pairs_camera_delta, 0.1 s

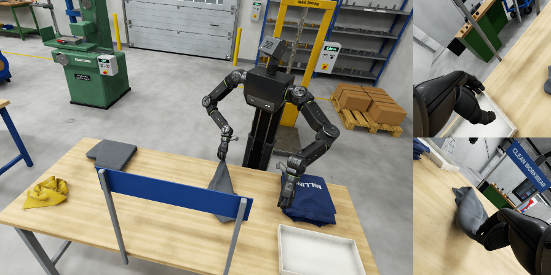R 117 148 1604, -12 92 36, -19 33 -92, 0, tips 13 38 102, 17 49 106, 3 47 104, -11 43 102, -23 44 92. L 362 309 1134, -5 78 62, 41 -55 73, 48, tips 13 -9 104, 18 -69 105, 3 -70 106, -11 -71 102, -23 -72 92. Base. Camera 1155, 7 -81 -58

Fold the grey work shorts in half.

R: position x=+14 y=+12 z=-16 rotation rx=+0.3 ry=-2.8 rz=-2.1 thumb thumb_x=+2 thumb_y=+14 thumb_z=-7 index index_x=+0 index_y=-14 index_z=-5 middle middle_x=+0 middle_y=-3 middle_z=-2 ring ring_x=+0 ring_y=+0 ring_z=+0 little little_x=+0 little_y=+0 little_z=+0 | L: position x=+0 y=+0 z=+0 grip=+1 thumb thumb_x=+0 thumb_y=+0 thumb_z=+0 index index_x=+0 index_y=+0 index_z=+0 middle middle_x=+0 middle_y=+0 middle_z=+0 ring ring_x=+0 ring_y=+0 ring_z=+0 little little_x=+0 little_y=-1 little_z=+0 | base forward=-3 left=+0 turn_left=-2.0
